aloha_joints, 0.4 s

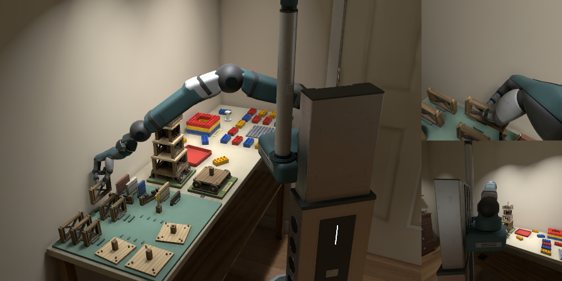R joints -84 61 64 9 41, 110 786 130, -36 31 -88, 61 79 3, 0, tips 15 35 124, 16 57 125, 6 44 68. Torso joints 677. Base. Camera -1278 639 931, 88 -16 -44, -20 -98 -3
[-1.465, 1.059, 1.114, 0.155, 0.710, 0.00, 0.015, 0.035, 0.124, 0.016, 0.057, 0.125, 0.006, 0.044, 0.068, 0.677, 0.000, 0.000, 0.000]

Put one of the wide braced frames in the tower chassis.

[-1.461, 0.846, 1.404, 0.082, 0.707, 0.00, 0.016, 0.045, 0.121, 0.018, 0.048, 0.122, 0.007, 0.044, 0.064, 0.676, 0.000, 0.000, 0.000]
